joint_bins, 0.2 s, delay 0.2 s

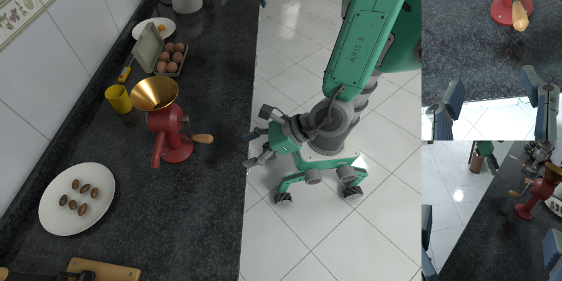R joints 143 39 28 115 43 -39 50, 465 -111 260, 8 95 -29, 99 -3 16, 116. L joints 144 -11 -26 129 -52 46 -136, 521 364 123, 72 -12 -69, -16 -99 1, 68. Torso joints 289. Camera 595 670 638, 3 -56 -83, -99 6 -8

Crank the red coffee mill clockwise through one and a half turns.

128 128 128 128 128 128 128 255 117 128 142 105 120 107 142 149 128
